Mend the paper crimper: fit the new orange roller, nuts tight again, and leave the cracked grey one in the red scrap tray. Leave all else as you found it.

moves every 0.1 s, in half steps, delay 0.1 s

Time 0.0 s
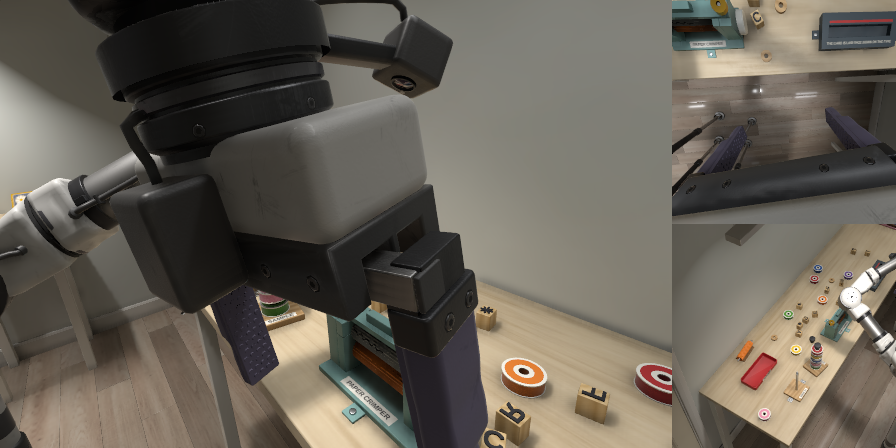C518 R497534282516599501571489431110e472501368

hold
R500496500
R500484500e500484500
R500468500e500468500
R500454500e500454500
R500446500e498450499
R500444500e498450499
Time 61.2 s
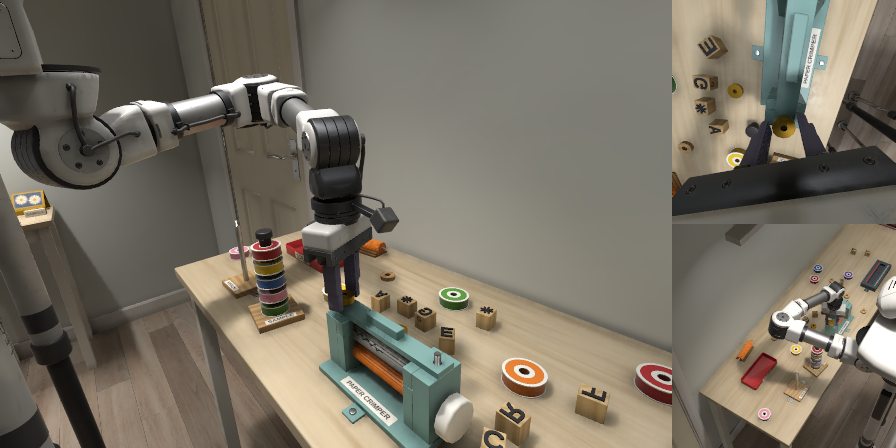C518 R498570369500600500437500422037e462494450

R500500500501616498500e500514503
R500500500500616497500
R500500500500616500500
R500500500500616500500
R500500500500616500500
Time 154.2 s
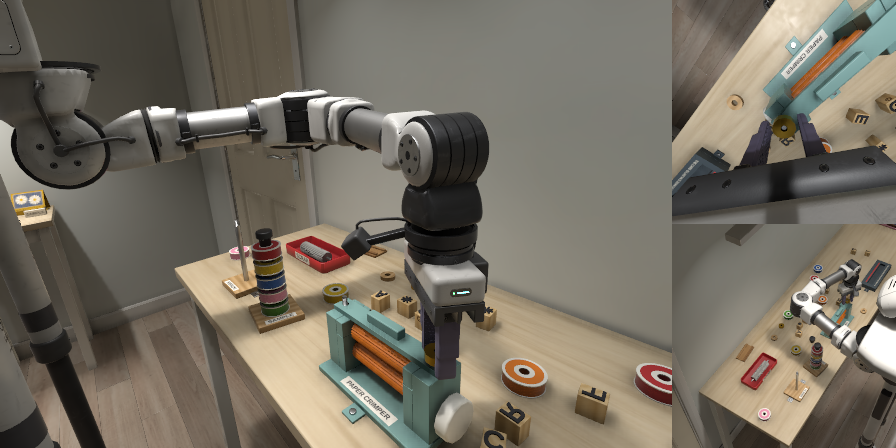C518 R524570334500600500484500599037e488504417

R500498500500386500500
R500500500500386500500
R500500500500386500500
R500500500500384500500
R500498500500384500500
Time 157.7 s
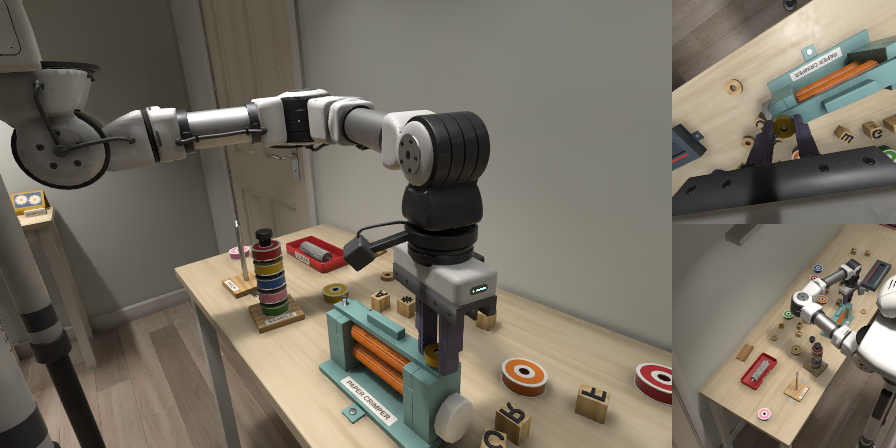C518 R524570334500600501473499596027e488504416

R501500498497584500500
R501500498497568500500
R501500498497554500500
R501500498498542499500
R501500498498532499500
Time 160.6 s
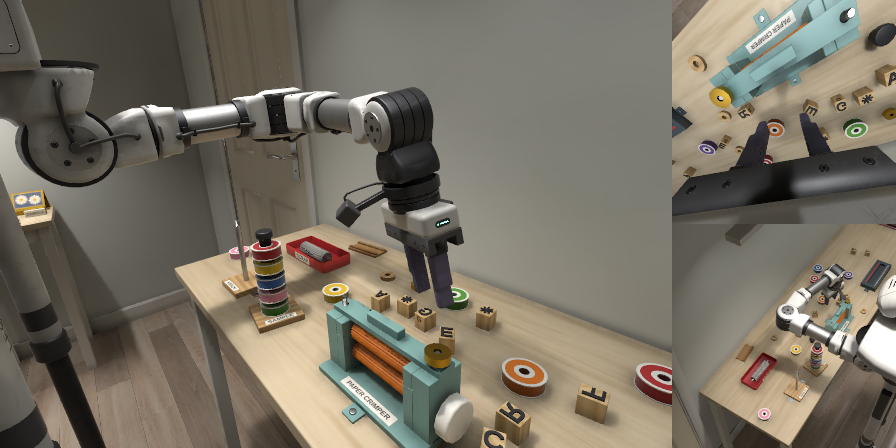C518 R529564358519598496462511592043e473502440

R514524585483400501500
R514522585483400501500
R514522585483400501500
R513520587483400501500e461530533
R513522587484400500500e463534528
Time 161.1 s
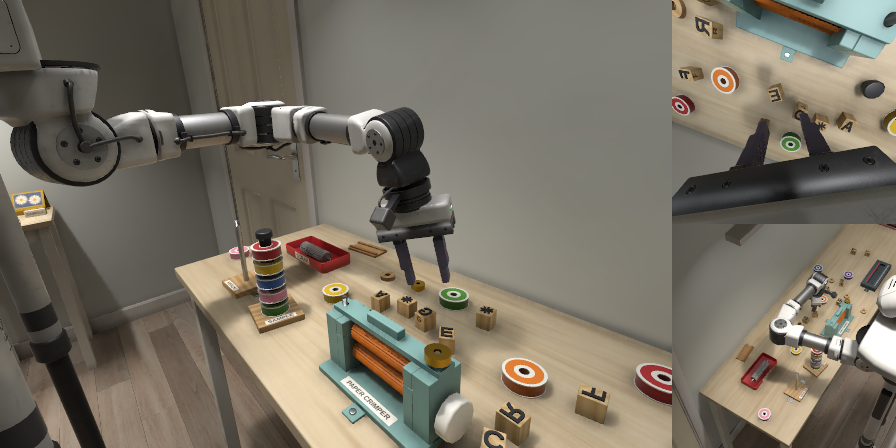C518 R533570380521598499406520529043e463507450

R511524588485402503500
R510520587485404508500
R507528587487408515500
R508526586487412518500
R508530586489418522500
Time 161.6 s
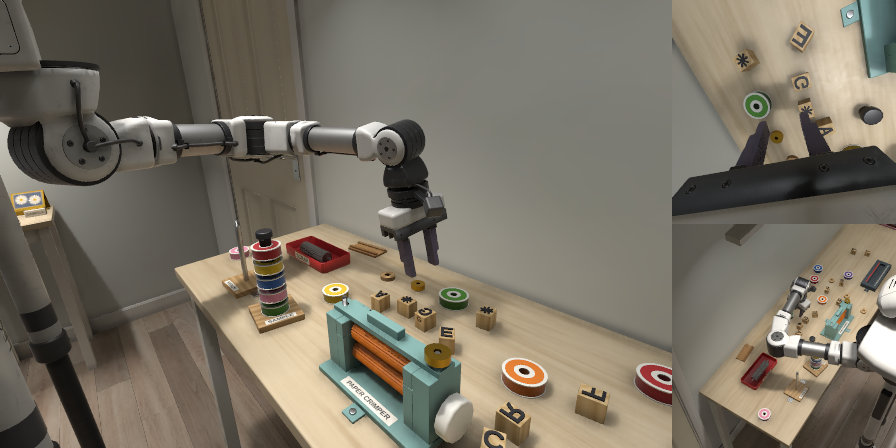C518 R536575402515599502416514448043e455514456

R506532582492426519500
R505534565495442515500
R504532545499460507500
R503524521500480503500
R502516507
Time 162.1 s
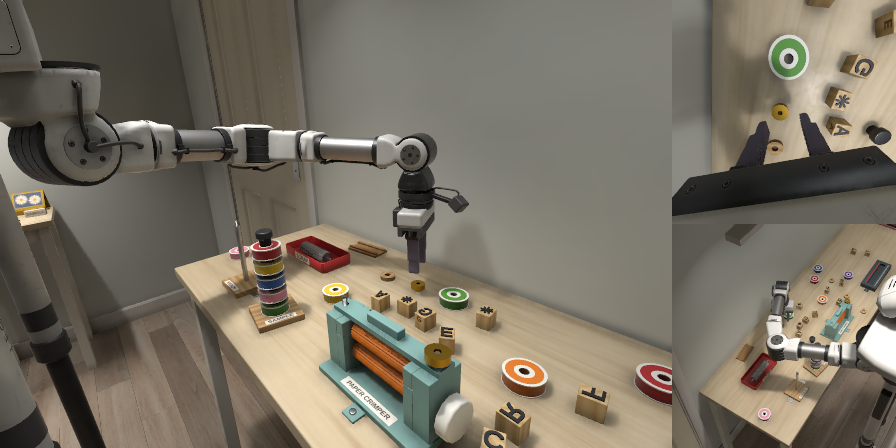C518 R537583419500600500457500410043e454518456

R500508500
hold
hold
R500516500500498500500
R501532498
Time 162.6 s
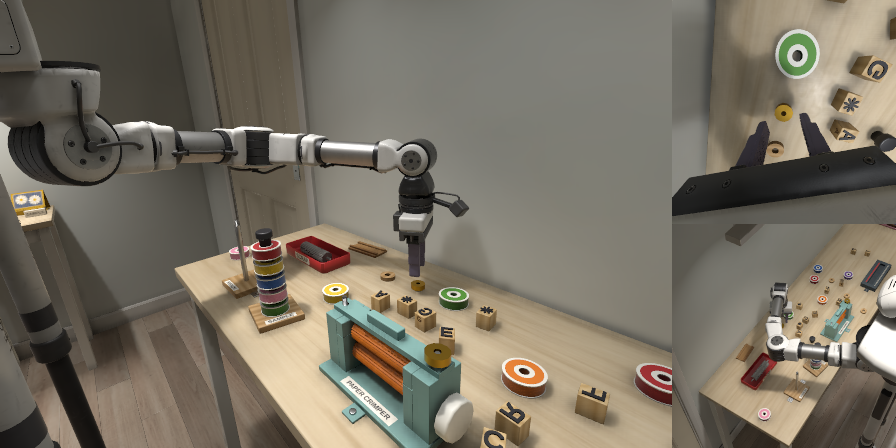C518 R537585420500600500460500408043e454519456

R501544498
R501542498
R498536499
R500526500
R500514500
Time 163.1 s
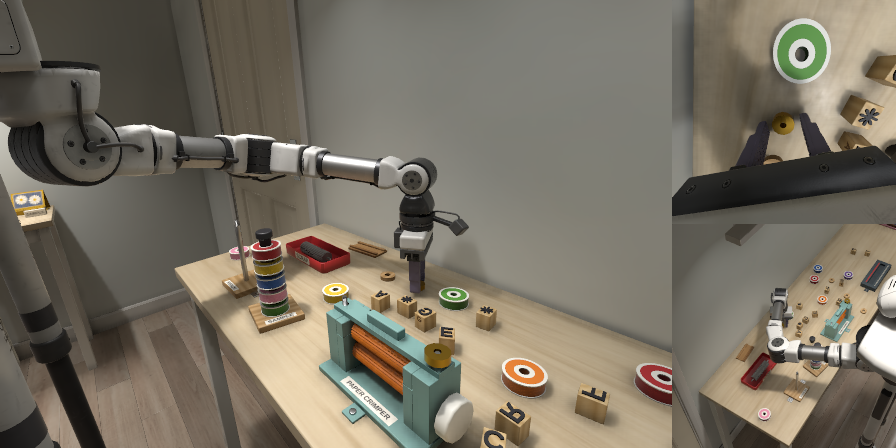C518 R537595420500600500461500408043e454523455

hold
hold
R500498500500498500460
R500500500500498500460
R500500500500500500460
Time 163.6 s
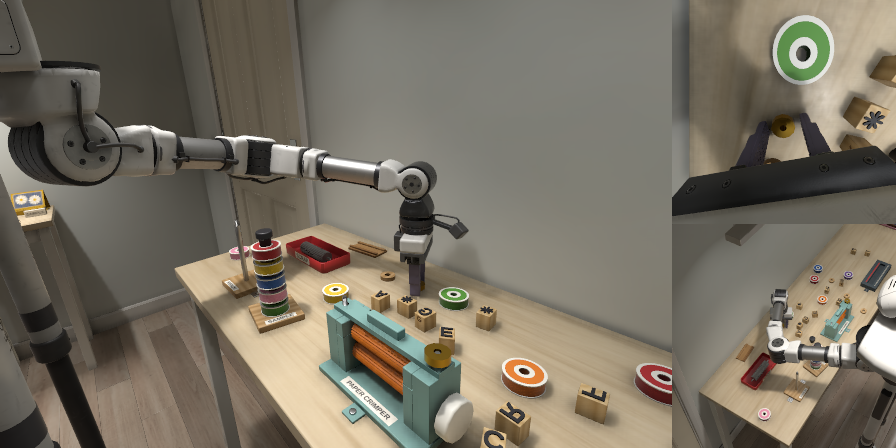C518 R538596420500600500461500408043e454524455

R500500500500500500463
hold
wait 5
R500480500
R498462496500494500500
R487446481498480499500e492484509
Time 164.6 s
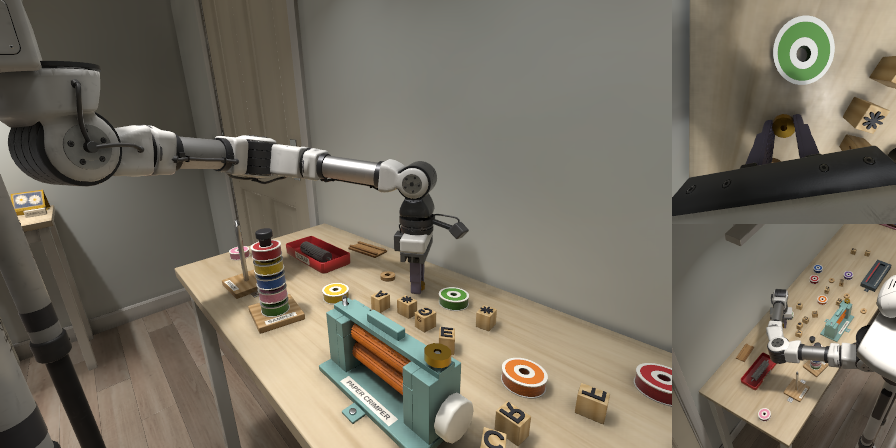C518 R537595420500600500462500408027e454524455

R472444463498462499500e488488511
R457444445501444498500e485492511
R449446430501430498500e485488511
R444450421498418499500
R441452421497412500500
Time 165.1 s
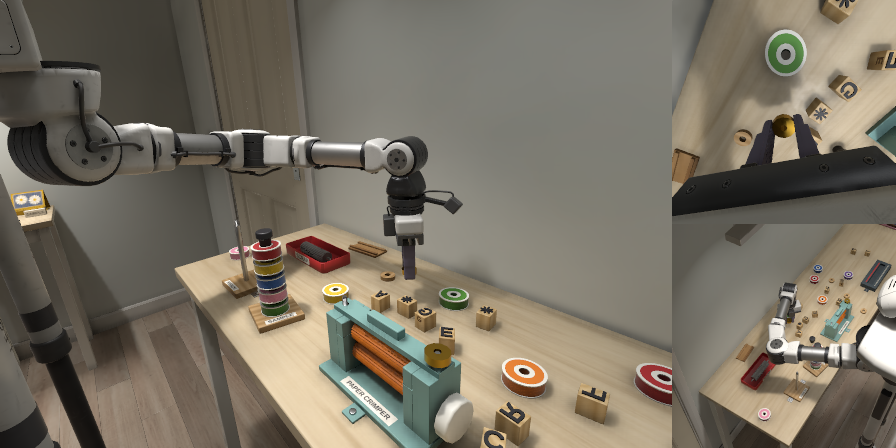C518 R530582410502600501497501400027e451520457

R441454421497408500500
R441454421497404500500
R440456420496404502500
R440456420497408503500
R440456420497412503500
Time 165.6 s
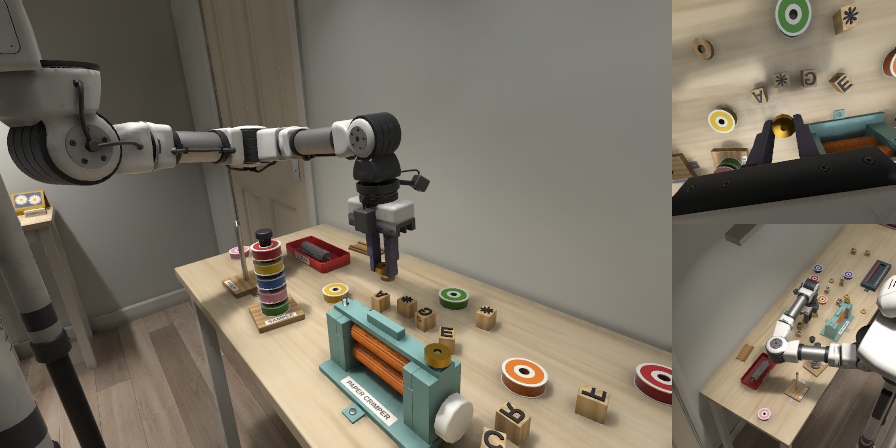C518 R515570390502600500568498427027e452519457

R440458420499420504500e534476482
R446464428497434503500e533458480
R454474440499450504500
R470490458499466502500
R482510474499482502500
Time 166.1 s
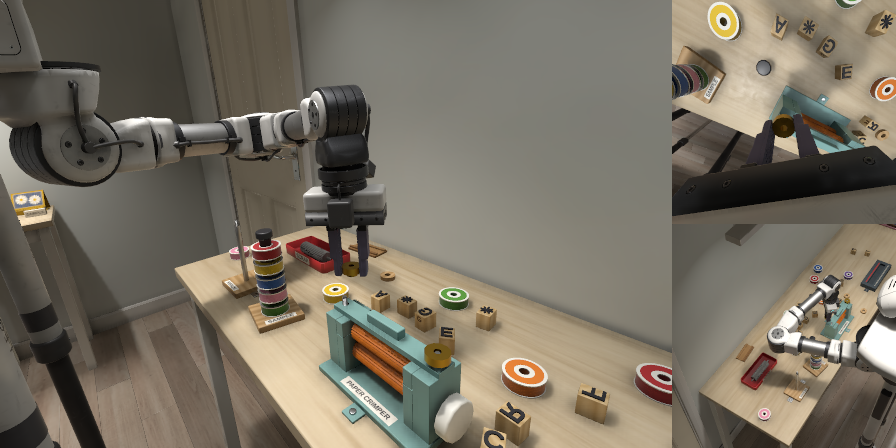C518 R501561372501600500598499481027e460512453

R493516489
R498514496
hold
hold
R502500501500498500500
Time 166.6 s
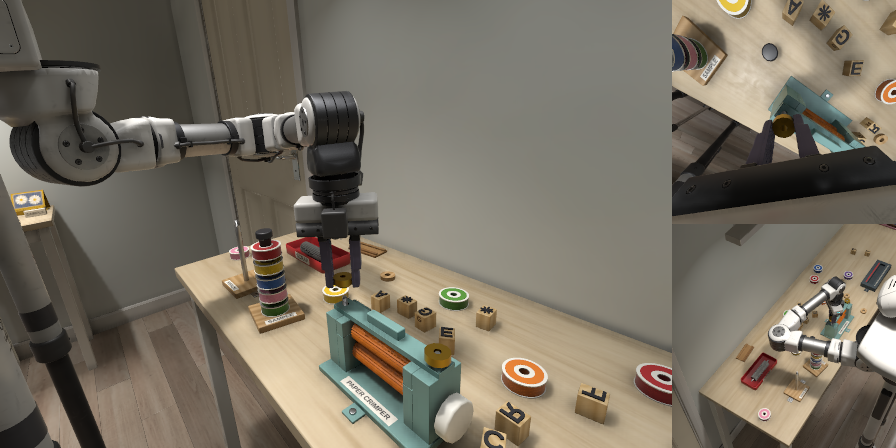C518 R498563368500600500599500488027e461513451

hold
hold
R500512500
R498522499
R498526499
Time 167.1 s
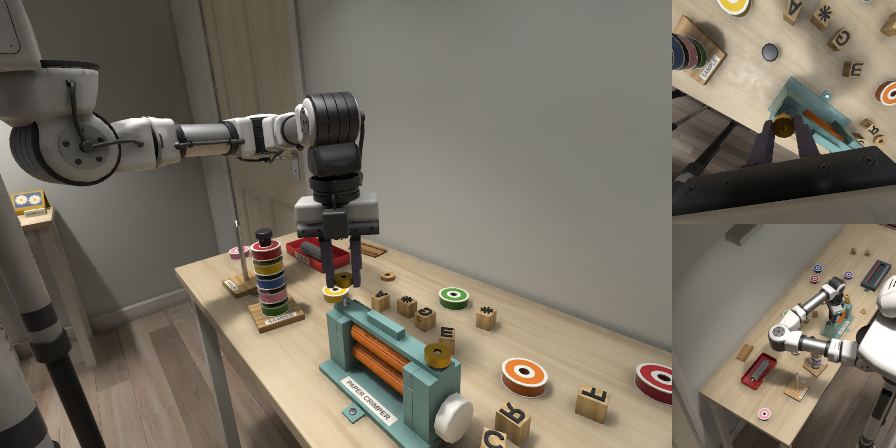C518 R499564369500600500599500489027e461514451

R500524500
R500520500
R500518500
R500510500
hold
